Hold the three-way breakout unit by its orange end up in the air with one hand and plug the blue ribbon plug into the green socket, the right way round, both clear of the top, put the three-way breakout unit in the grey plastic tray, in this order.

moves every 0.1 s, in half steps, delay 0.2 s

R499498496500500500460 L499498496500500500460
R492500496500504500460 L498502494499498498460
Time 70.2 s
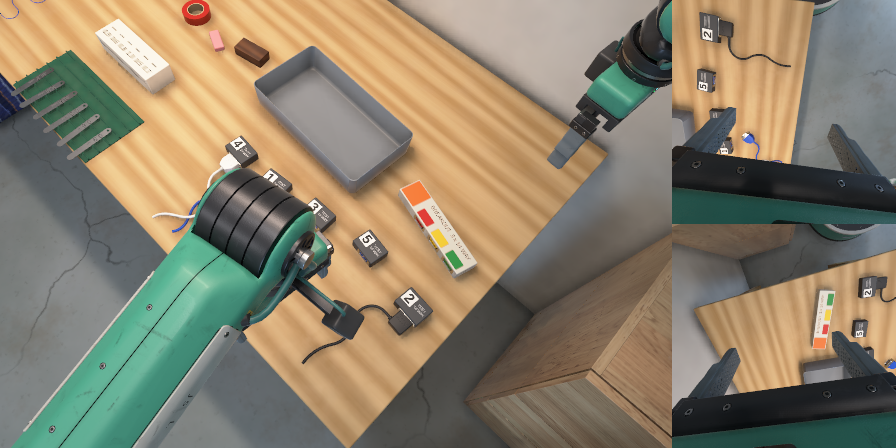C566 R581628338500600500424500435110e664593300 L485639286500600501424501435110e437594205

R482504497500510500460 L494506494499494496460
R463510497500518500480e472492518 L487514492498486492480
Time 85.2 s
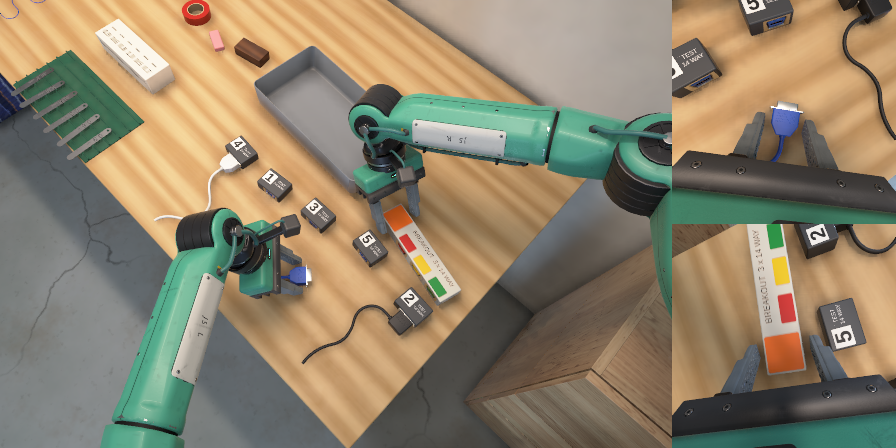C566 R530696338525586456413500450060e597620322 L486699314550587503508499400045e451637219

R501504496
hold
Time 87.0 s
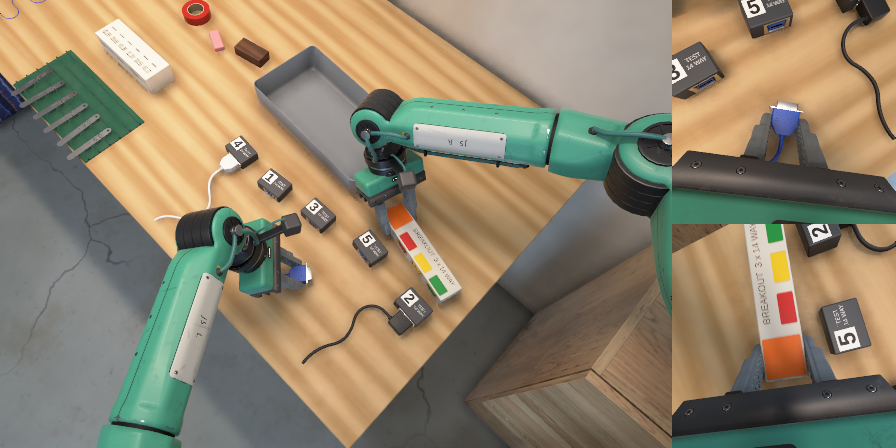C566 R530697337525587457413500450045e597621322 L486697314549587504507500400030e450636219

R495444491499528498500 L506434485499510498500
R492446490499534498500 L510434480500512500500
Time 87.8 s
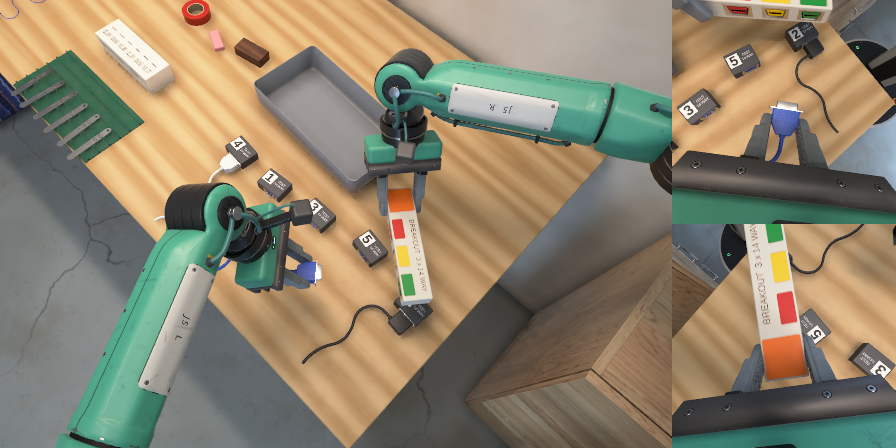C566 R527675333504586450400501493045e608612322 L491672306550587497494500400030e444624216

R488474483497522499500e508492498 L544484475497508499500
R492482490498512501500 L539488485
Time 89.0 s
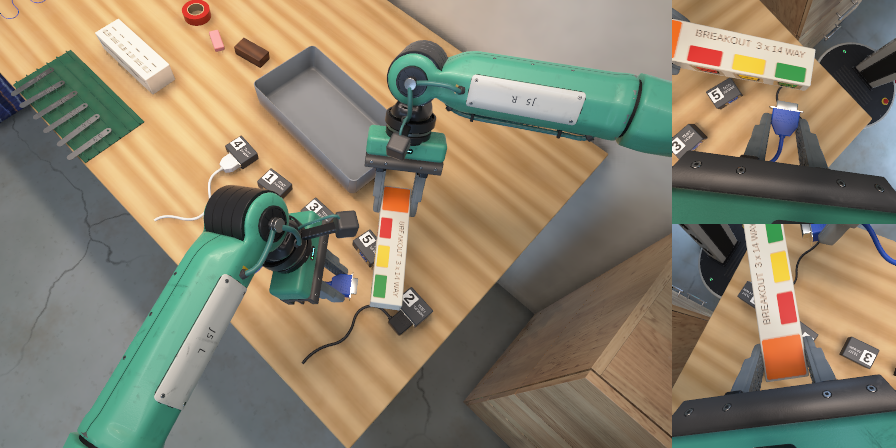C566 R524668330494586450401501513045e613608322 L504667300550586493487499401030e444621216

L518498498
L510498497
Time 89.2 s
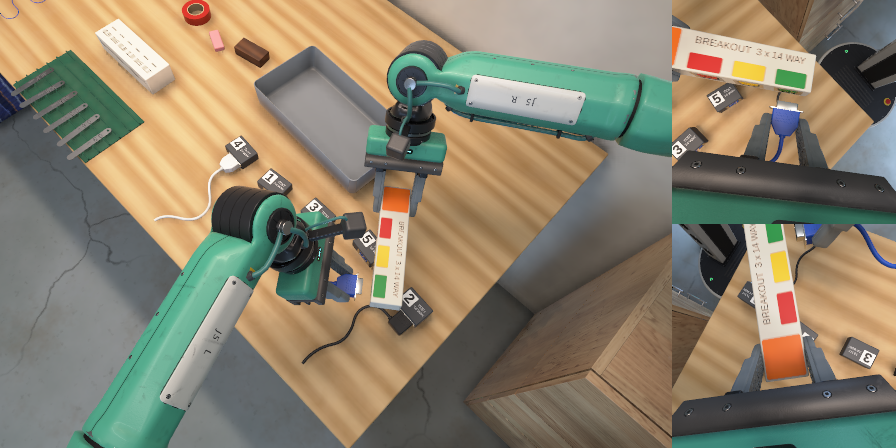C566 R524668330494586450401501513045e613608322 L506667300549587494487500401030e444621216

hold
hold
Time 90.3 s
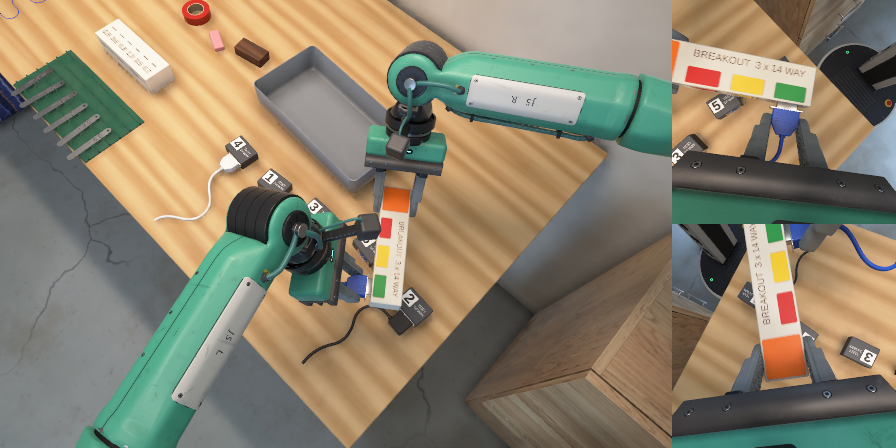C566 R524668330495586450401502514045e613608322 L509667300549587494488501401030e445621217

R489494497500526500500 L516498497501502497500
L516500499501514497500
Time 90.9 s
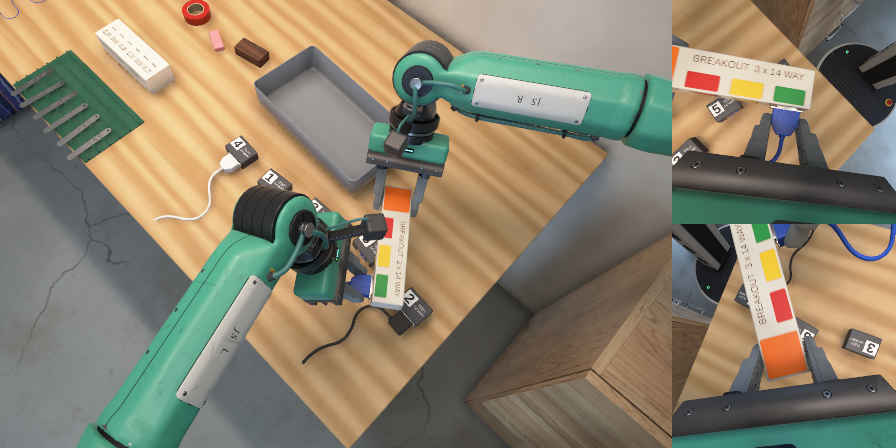C566 R524669331491587451403504523047e614608322 L511667300548587495488501401030e445620217

R491496497 L514500498501502497500
L513500496501488496500
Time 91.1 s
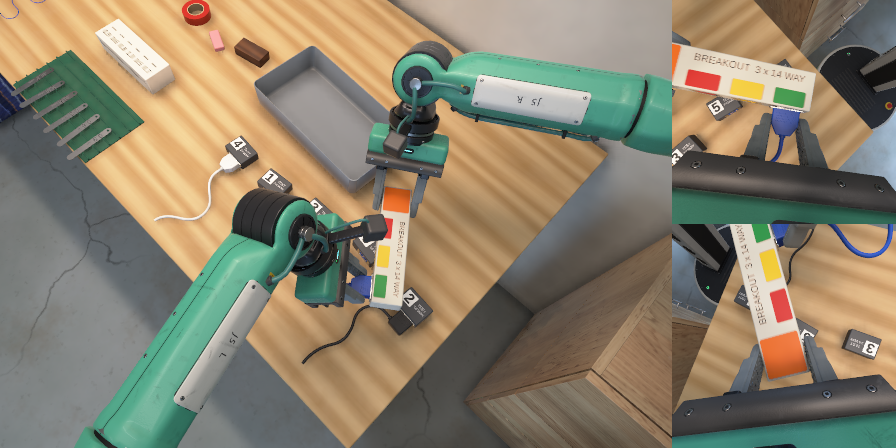C566 R524668330491587451403504523047e615608322 L511667299548588496490501401030e445620217

L511500494501492497500
L510498497501502497500
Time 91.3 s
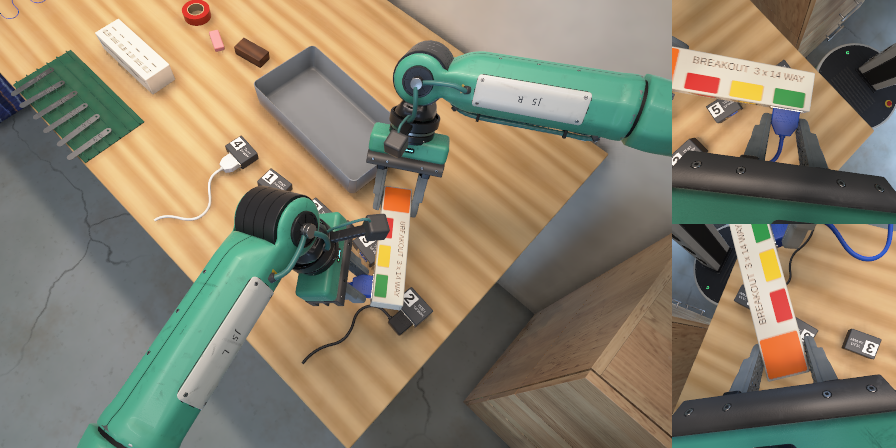C566 R524669331491586450403503523047e615608322 L511667300548587495488501401030e445620217

hold
hold
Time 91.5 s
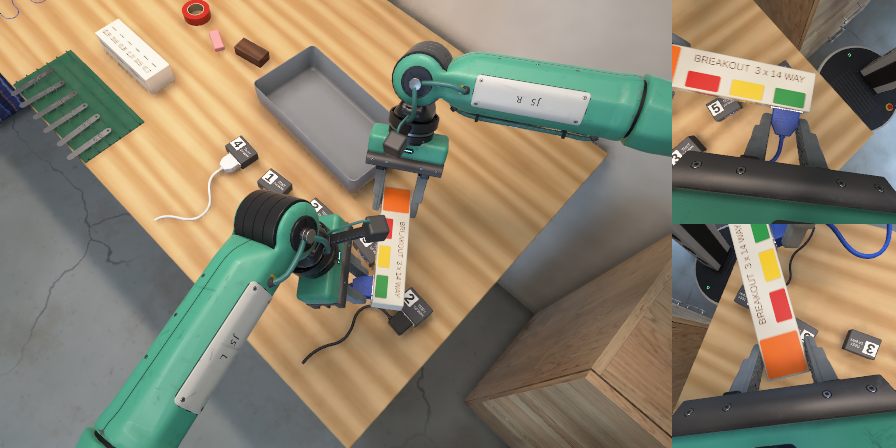C566 R524669330491586450403504523047e614608322 L511667299548587496490501401030e445620217

L510500499
hold
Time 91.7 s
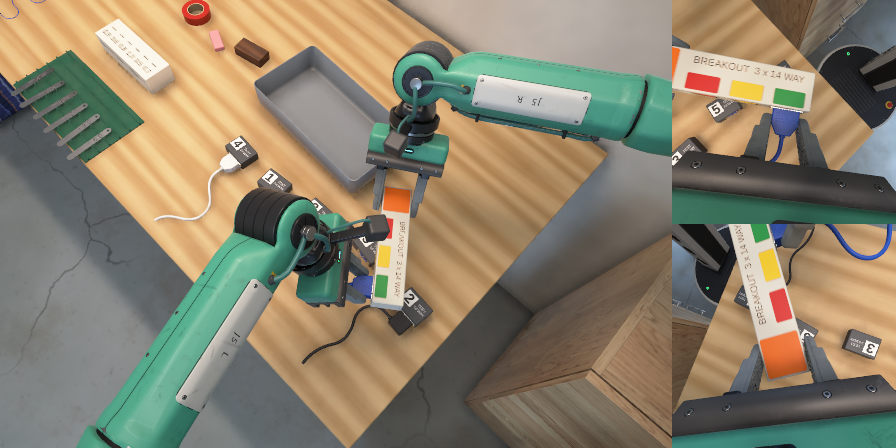C566 R524668331491586450403504523047e615608322 L511667299548587495488501401030e445620217

hold
R494494494500508500500 L508500498
R496494495500502500500 L503500497499502498500
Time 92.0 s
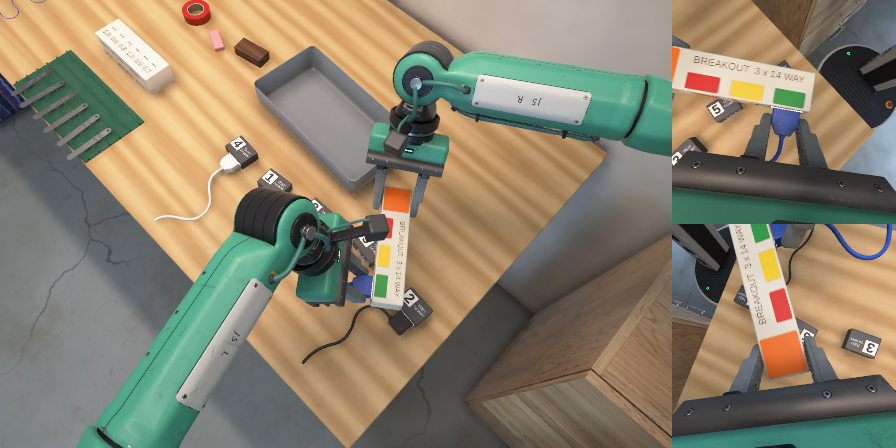C566 R524669331491586450403503523047e615608322 L511667300548587495488501401030e445620217

R496496495499496503500 L501500497
R496496495499490504500 L501500497
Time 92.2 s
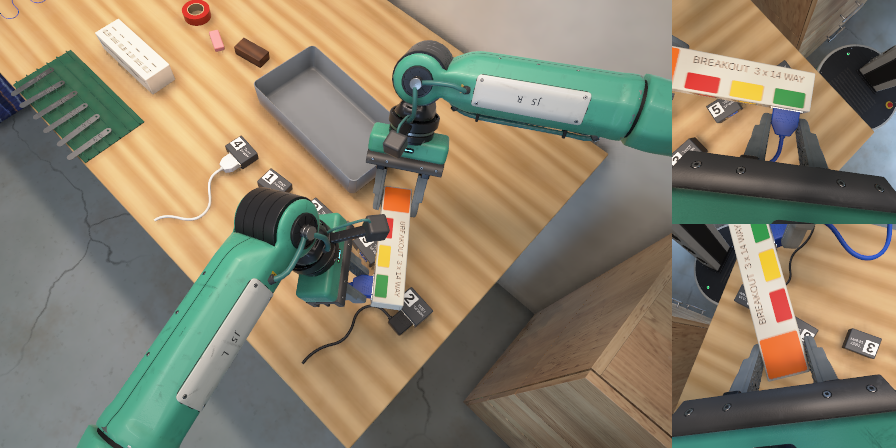C566 R524668331492587451403504523047e614608322 L511667300549587495488501401030e445620217

R500496494499486504490 L499500496
R502494493499484503490 L494498496
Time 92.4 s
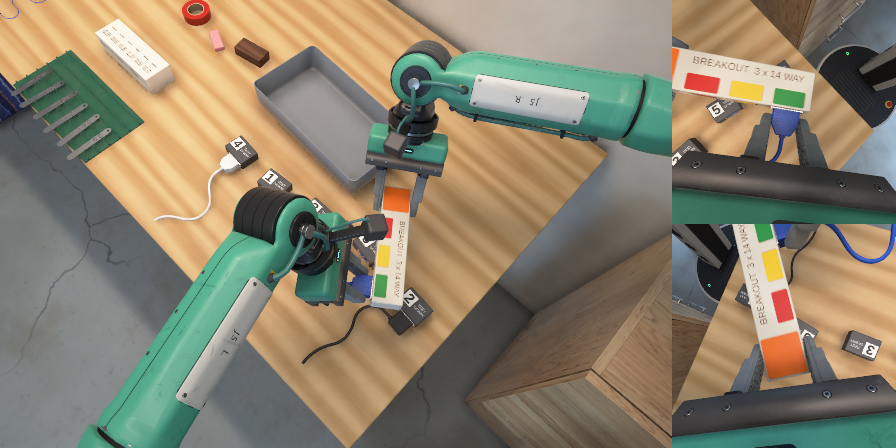C566 R524668331493587450402503520046e614608322 L511667300549587495488501401030e445620217

R502496493498490501490
R503496495
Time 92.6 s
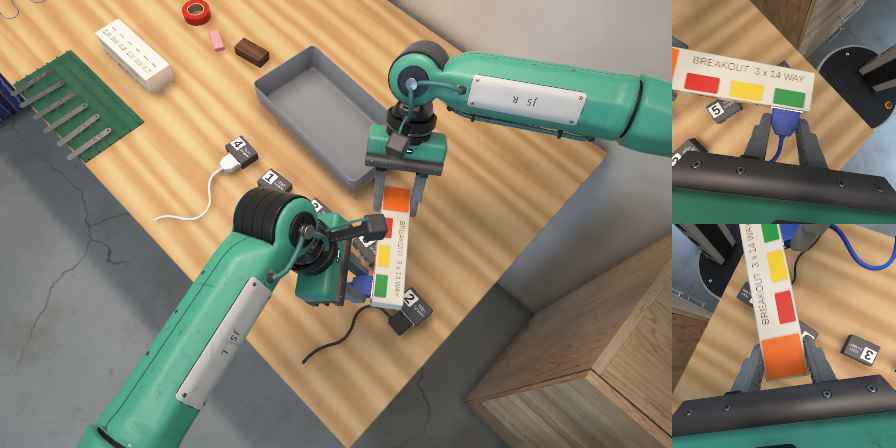C566 R524668330494586450401502514045e613608322 L511667300549587494488501401030e445620217

hold
hold
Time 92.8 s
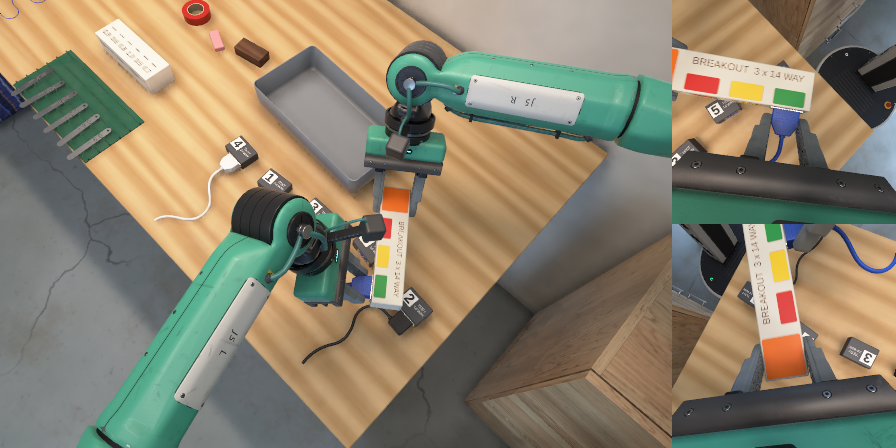C566 R524668330495586450401501513045e613608322 L511667299549587494487501401030e445620217

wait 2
R501496497500498500500 L497500499
R501496497500500500500 L499500498501500502520
hold
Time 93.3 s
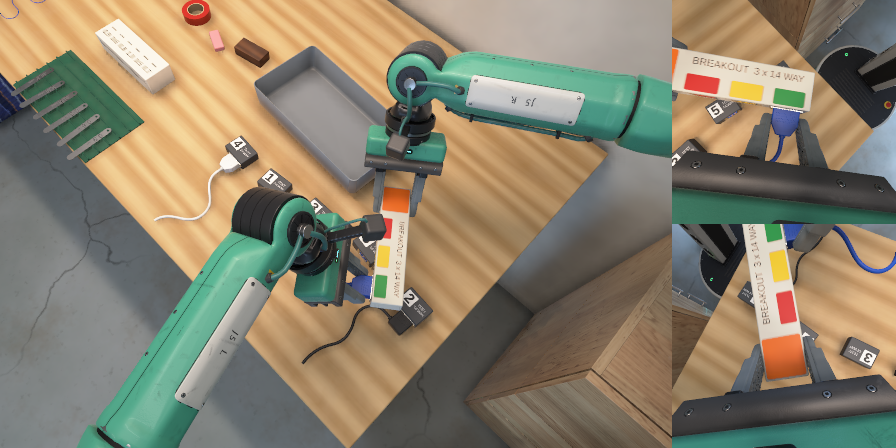C566 R524668330495586450401501513045e613608322 L511667299549587494487501401030e445620217

hold
R499496496
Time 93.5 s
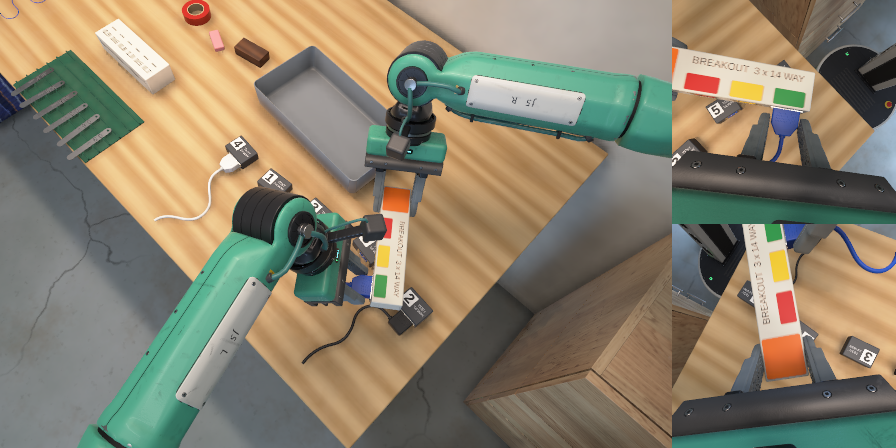C566 R524668330495587450401501513045e613608322 L511667300549587494487501401045e445620217

L499496496
L493484498
R499496498498500501500 L485470499
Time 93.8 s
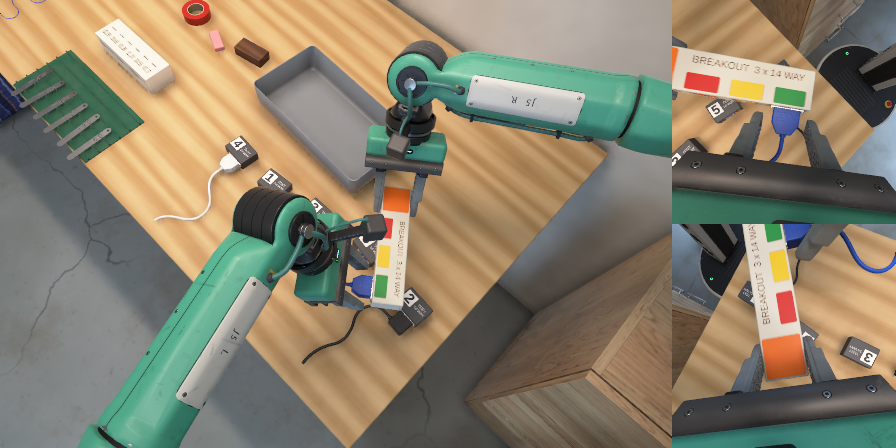C566 R524668330495587450401501513045e613608322 L511667300549587494487501401050e445620217

L477454499
L472446499
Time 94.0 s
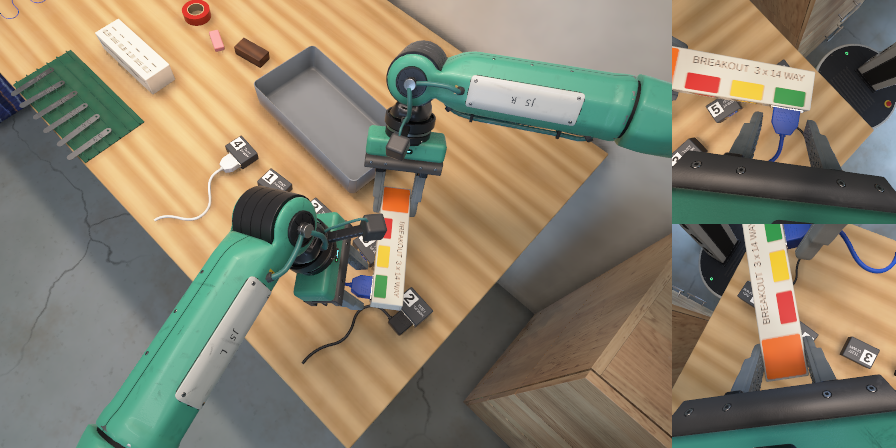C566 R524668330495587450401501513045e613608322 L510666300549587494487501401050e445620217

R501496496 L480462498
L493486498
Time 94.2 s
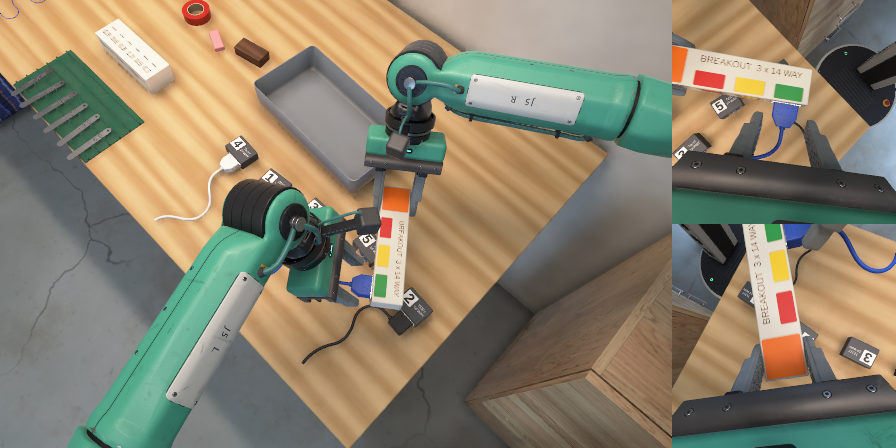C566 R524668330495586450401501513045e613608322 L508662300549587494487501401050e445618217

hold
hold
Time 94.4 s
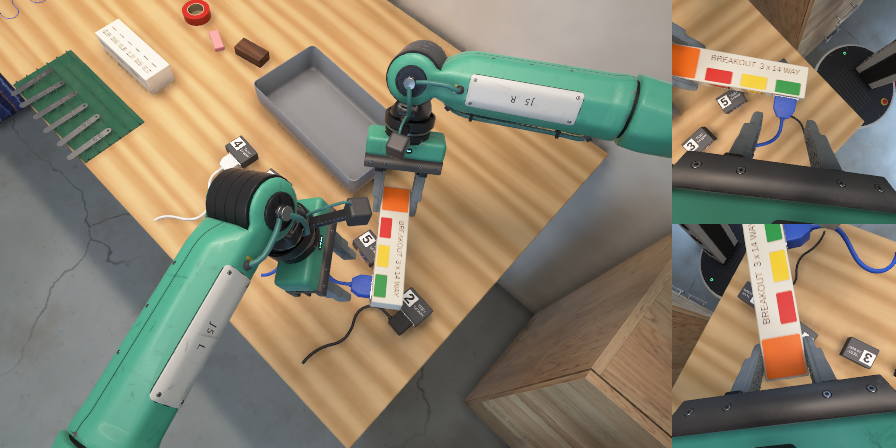C566 R524668330495586450401501513045e613608322 L506657300549587494487501401050e444615216

R498496501500506500500 L496494487
R494496506500512500500 L490490476
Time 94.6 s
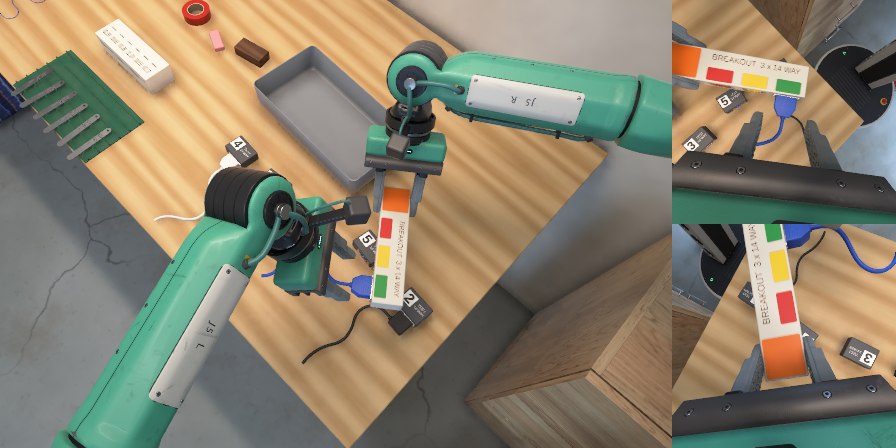C566 R524668330495586450401501513045e613608322 L506657300549587494487501401050e444615216

R490494514500522500500 L481486462
R486494521500530500500 L477482449
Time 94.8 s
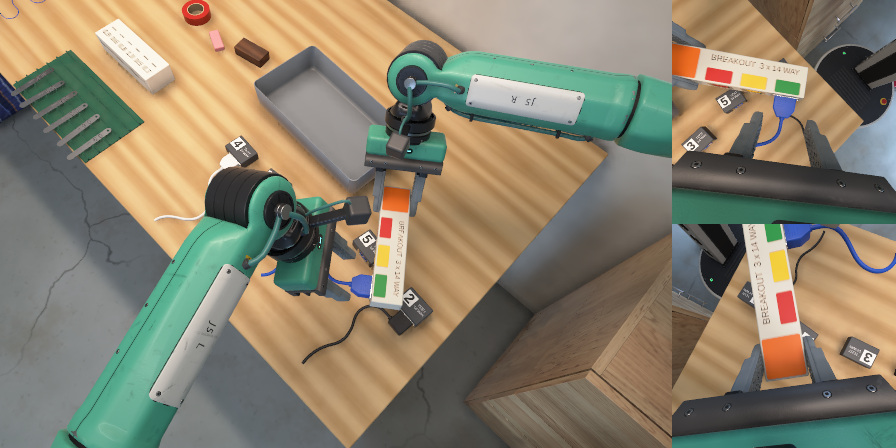C566 R524668330494586450401501515045e613608322 L505657300549587494487501401050e444615216

R485494526498536501500 L472478442
R483494526499538503500e506496498 L471476438499500498500
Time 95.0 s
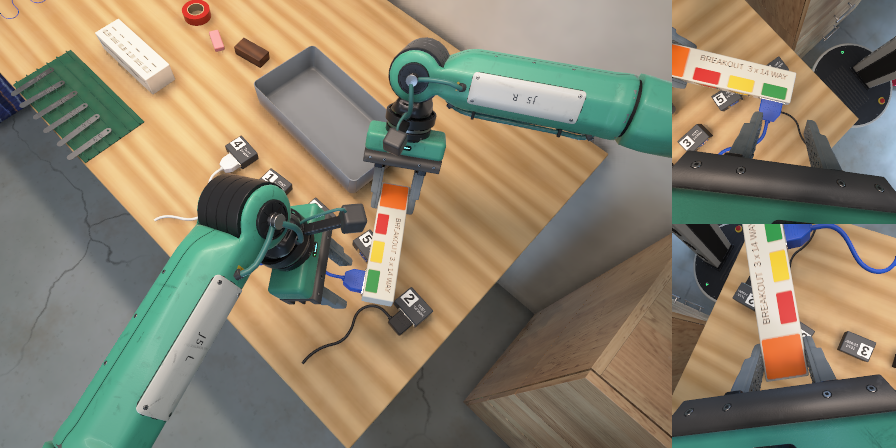C566 R522668332490586451402502522045e613608322 L504656296549587494487501401050e441615213

R484496528501540502500e504496499 L471476438e456490449
R484494528500538500500 L472478440
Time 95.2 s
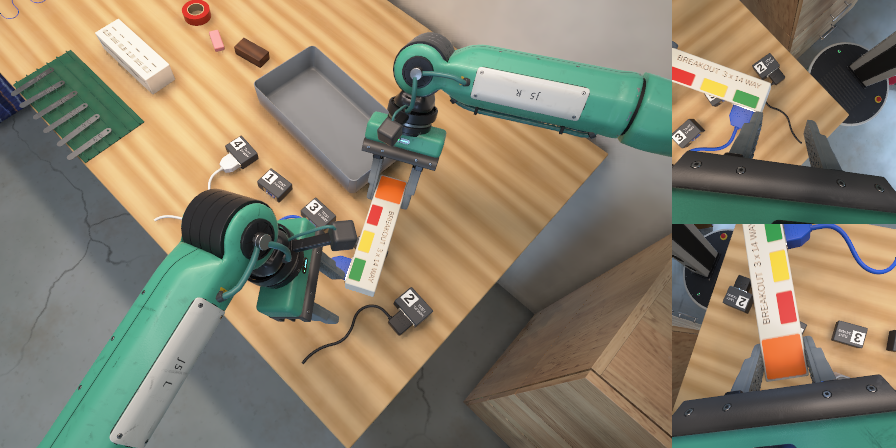C566 R521668334486586452405502531045e614609322 L502655292549587495487501401050e436614208

R486496528500538500500 L476480447
R485496530500538500500 L481484454
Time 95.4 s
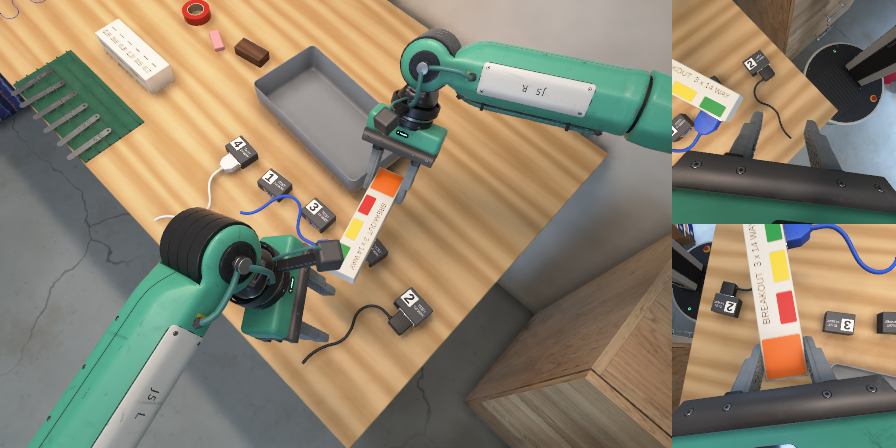C566 R519667338477586455412501548045e615608321 L498652284549587495487501401050e431613202

R485494530500540500500 L488488470
R485494530501538502500 L493494485
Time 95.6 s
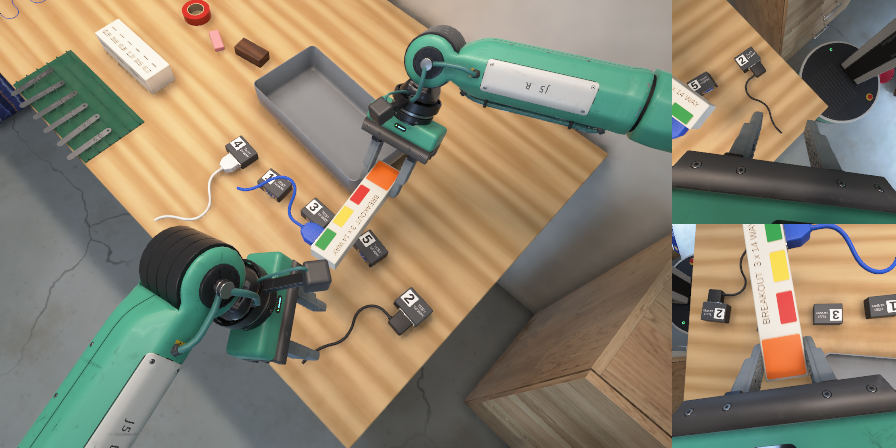C566 R518667341473586457418502557045e616608321 L495650280549587495488501401050e428612197

R487496530501538502500
R487498530500538500500
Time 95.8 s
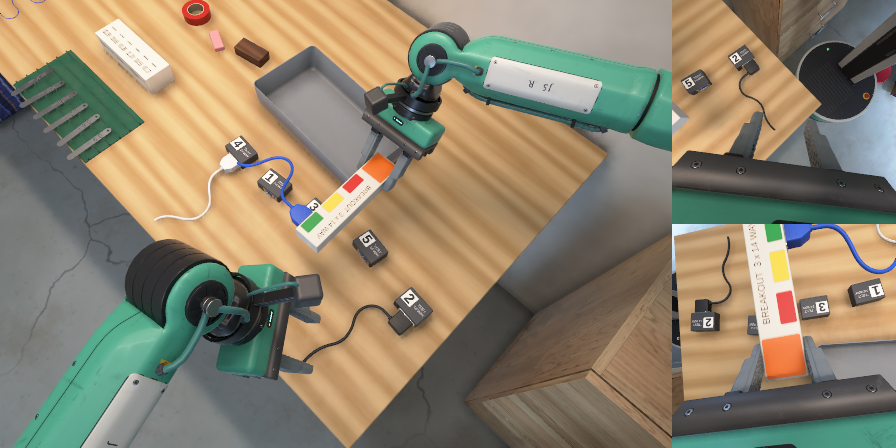C566 R516667345466586463429502571045e617608321 L493648275549587495487501401050e426612195

R485498530500538500500
R485496530501538502500e494490500
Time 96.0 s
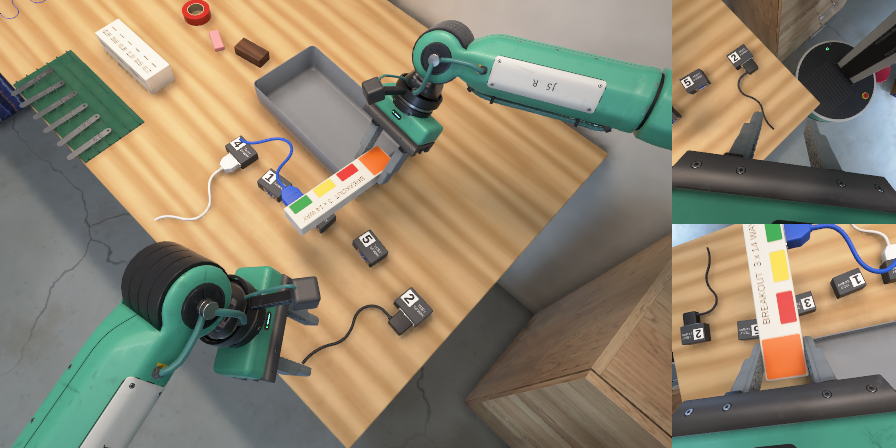C566 R514667349461586469440502580045e618608321 L493648275549587494487501401050e426612194

R485496530501538502500
R487496530501540502500 L501498496502500499500
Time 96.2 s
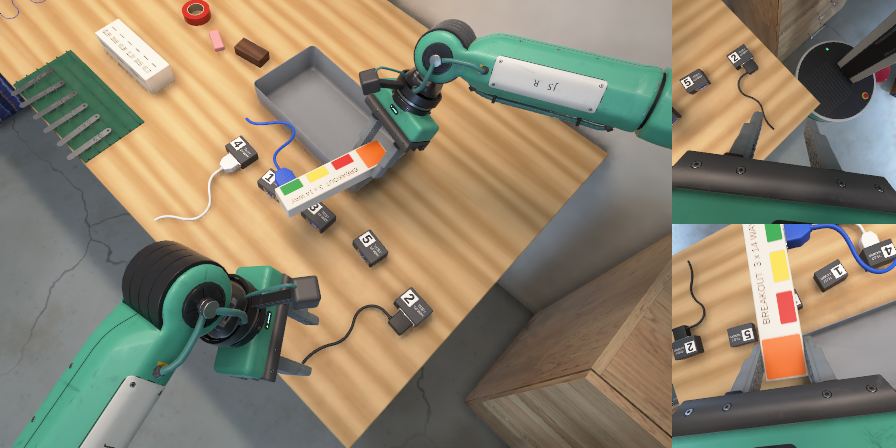C566 R513667352457587474452502588045e618607321 L493648275549587494487501401050e426612194

R487498530500540500500
R487498530500538500500
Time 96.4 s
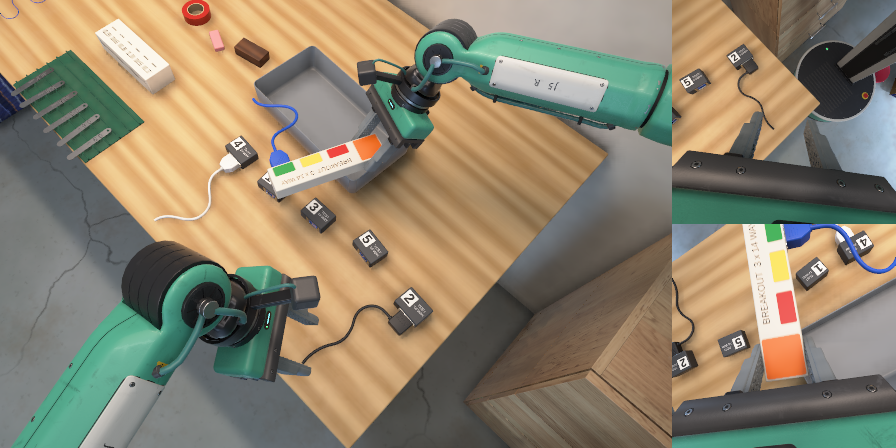C566 R511667356453586481465502594045e618605321 L493648275549587494487501401050e426612194

R487498530501538502500
R489500531501538502500
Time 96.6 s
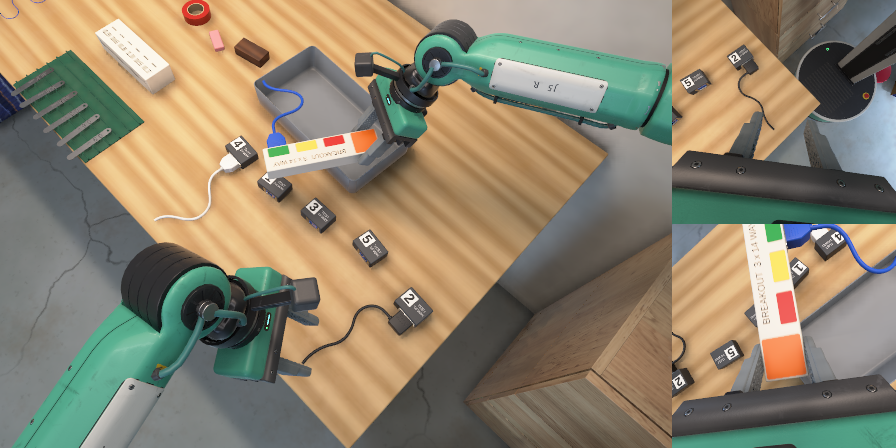C566 R510668359451586488480502598045e618605321 L493648275549587495487501401050e425612194

R489500531501538502500
R489500531500538500500
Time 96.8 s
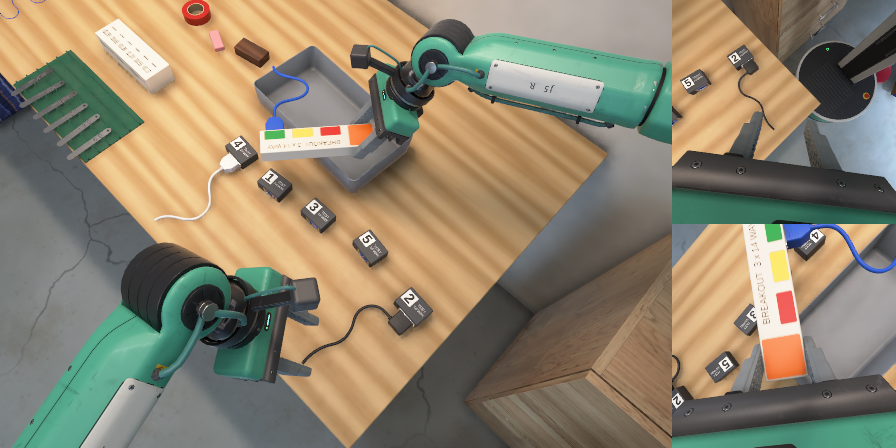C566 R508668363450587495494503600045e617604321 L493648275549587495487501401050e425612194

R489502531500538500500
R491504530501538502500e468480500
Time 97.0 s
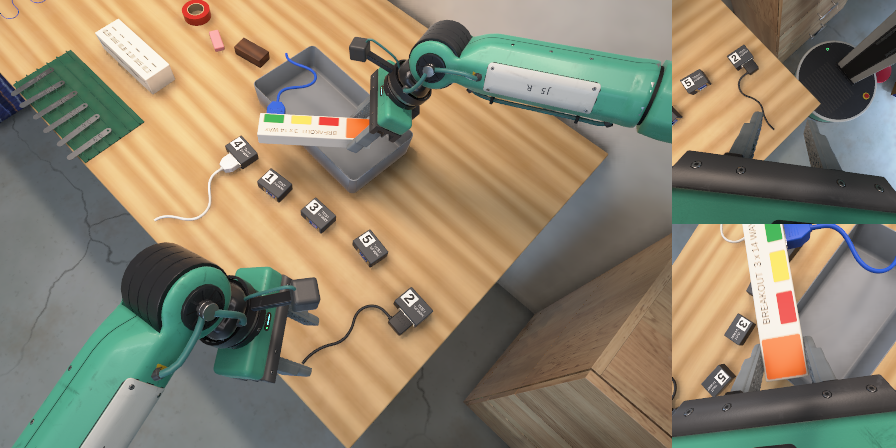C566 R507669367450586502508503600045e615603321 L493648275549587495487501401050e425612194

R490506528503538501500e466478499
R490504527502538499500e466486499
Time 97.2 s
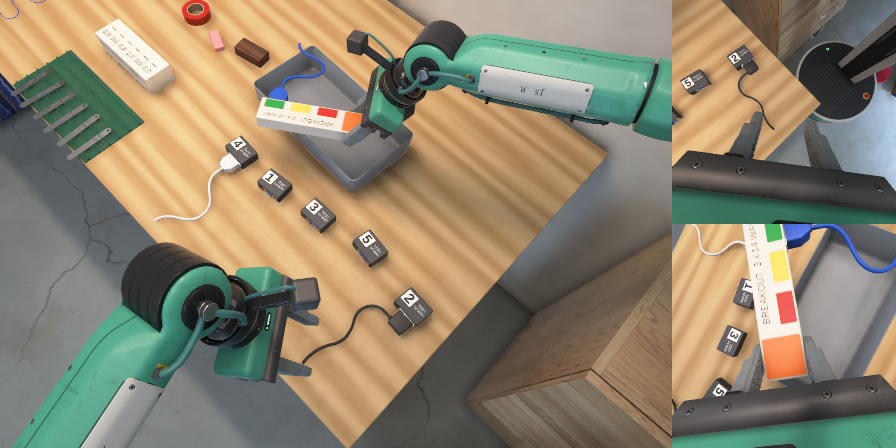C566 R506669370451587508522503597045e613601321 L493648275549587495487501401050e425612194

R492508526500538500500e466498500
R494512525501538502500e469506502
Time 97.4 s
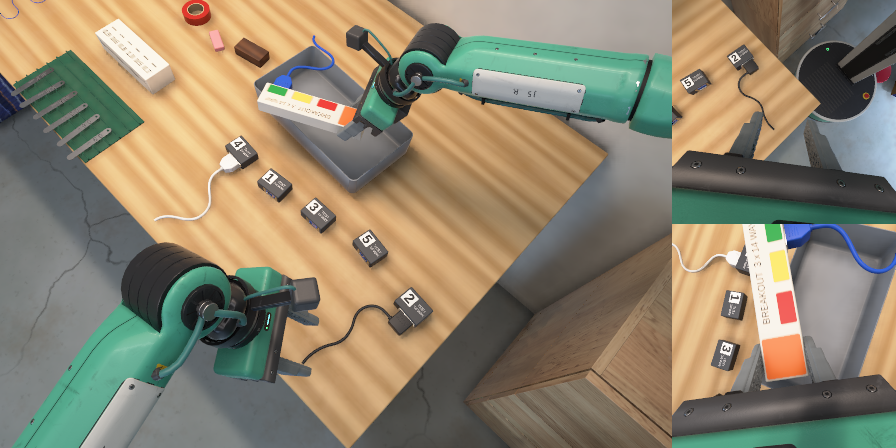C566 R505670373452586514533503594045e610598321 L493648275549587495487501401050e425612194

R495518523503538501500e469510502
R497520518502538499500e469514502
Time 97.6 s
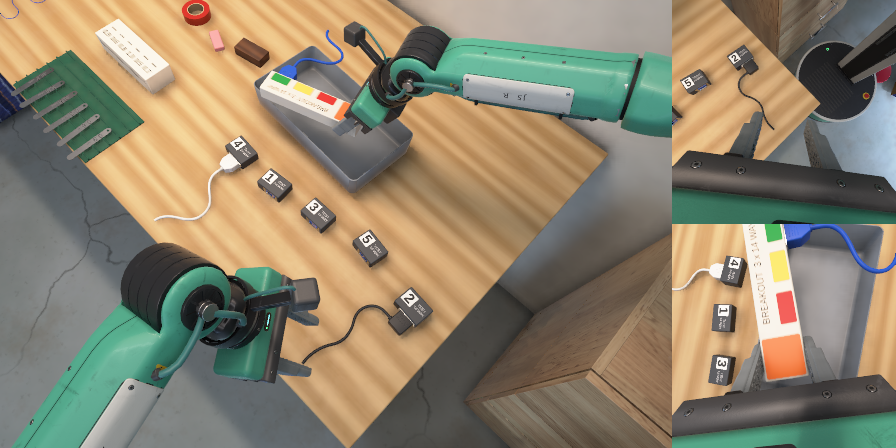C566 R504671377455587522549503587045e607597321 L493648275549587495487501401050e425612194

R497526511500532500500e472520503
R497532505501524502500e476524504
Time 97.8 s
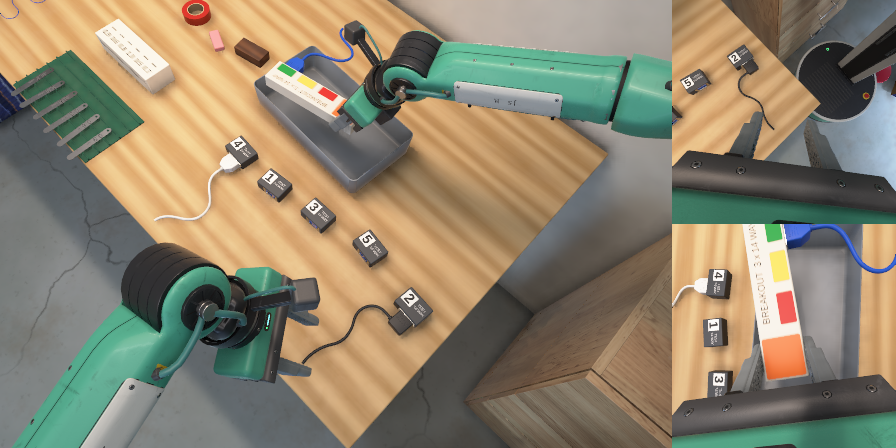C566 R503674380459587528561503579045e605598321 L493648275549587495487501401050e425612194

R501538502503516501500
R502544499502508499500
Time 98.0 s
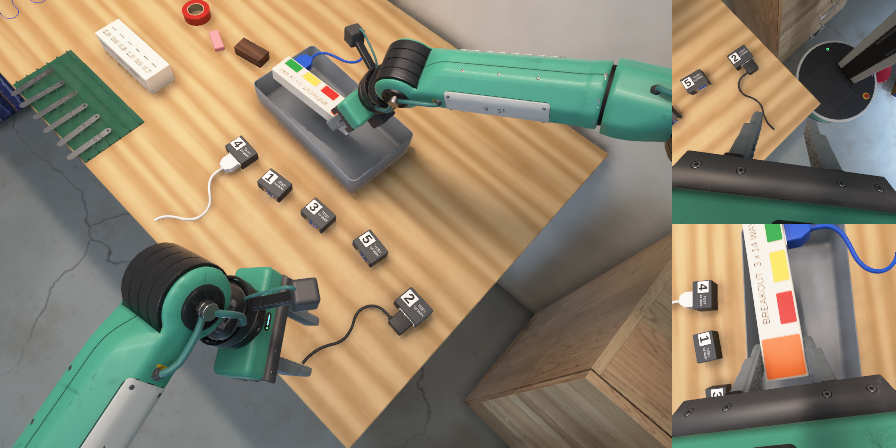C566 R503677381463587533570503571045e602600321 L493648275549587495487501401050e425612194

R499544498
R501548496e487538504
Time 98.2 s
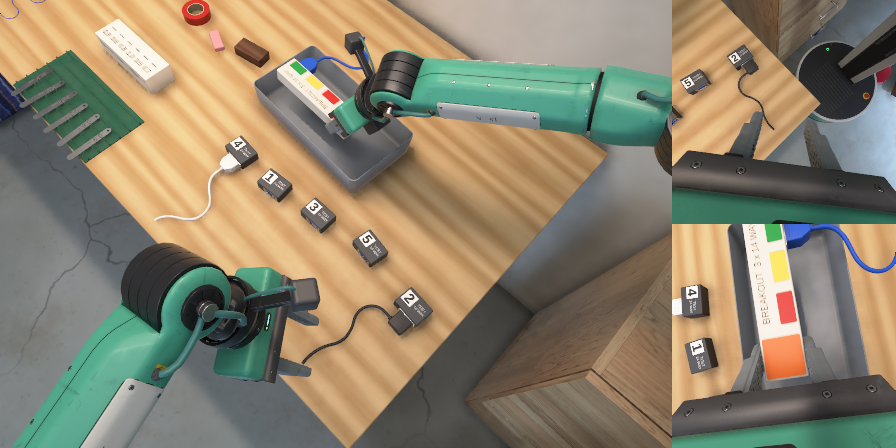C566 R503681382465587536575503566045e601601321 L493648275549587495487501401050e425612194

R501544496e491544505
R501542497e492540502
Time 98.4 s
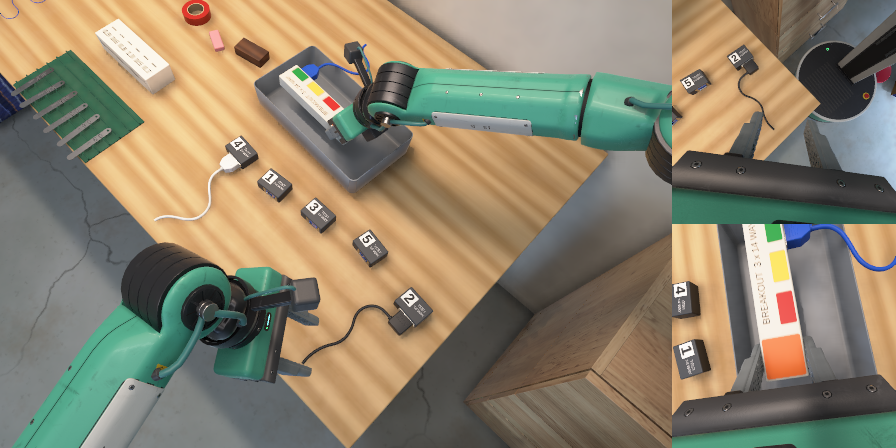C566 R503686382466587536575503566045e599604321 L493648275549587495487501401050e425612194

R501534497e490530501
R501526497
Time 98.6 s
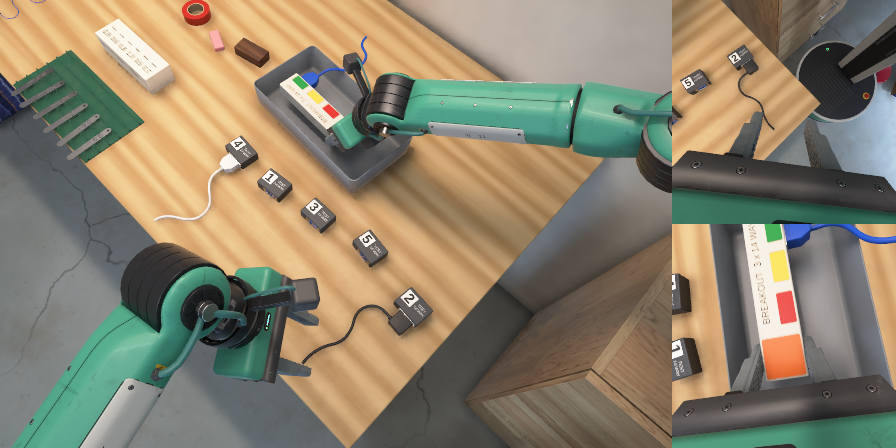C566 R503690382466587536575502566045e599608322 L493648275549587495487501401050e425612194

R501516496
R501508496
